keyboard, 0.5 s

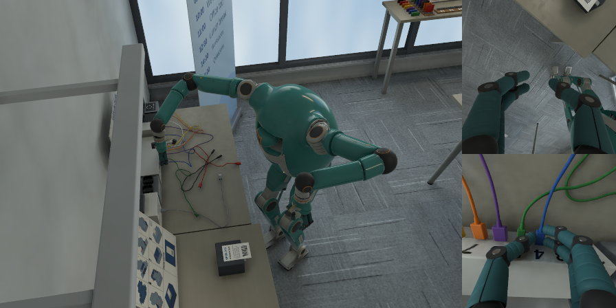R -433 1516 1566, -4 100 -4, 32 -2 -95, 9, tips 0 -12 145, 12 14 146, -12 14 147. L 199 1326 1003, -4 100 4, -63 -5 78, 30, tips 0 24 145, 12 -23 146, -12 -23 146. Base. Camera 2312, -3 69 73, 100 5 0

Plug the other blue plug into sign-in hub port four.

R> d3 r4 s1 z15 thumb 0 -14 3 index 0 10 1 middle 0 10 2 L> x1
